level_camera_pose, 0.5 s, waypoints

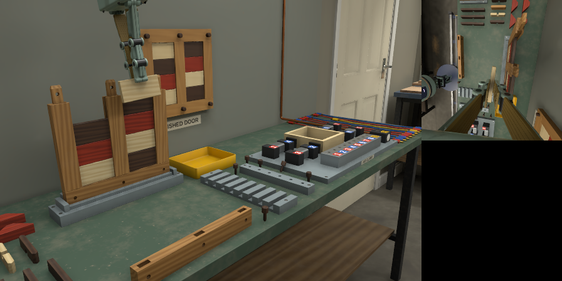R -188 77 901, 13 99 -6, -63 13 76, 11. Base. Camera 412, -1 28 96, 100 3 0
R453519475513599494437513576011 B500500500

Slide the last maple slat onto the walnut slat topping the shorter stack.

R422504468499600500432499574000
